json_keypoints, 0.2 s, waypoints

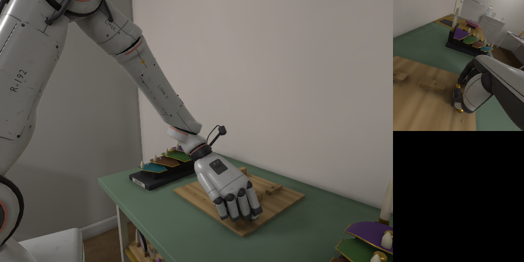R 586 73 8, 30 -2 -95, 8 -100 5, 11, tips 24 44 155, 25 90 157, 9 62 106, -14 57 94, -30 55 85. Camera 227 -386 379, 42 88 -22, 90 -44 -1
{"arm": {"points": [549.2, 75.8, 122.5, 584.5, 88.7, 7.5, 587.1, 57.9, 8.9], "thumb": [24.3, 43.7, 154.7], "index": [24.9, 90.0, 156.6], "middle": [9.0, 62.0, 105.6], "ring": [-13.9, 57.1, 93.5], "little": [-30.0, 55.3, 84.9]}}

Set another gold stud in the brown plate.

{"arm": {"points": [549.2, 75.7, 122.5, 584.8, 85.4, 7.7, 586.8, 61.1, 8.8], "thumb": [24.3, 48.7, 154.7], "index": [24.9, 85.0, 156.6], "middle": [8.8, 62.2, 105.4], "ring": [-14.0, 57.2, 93.1], "little": [-30.4, 55.2, 85.0]}}
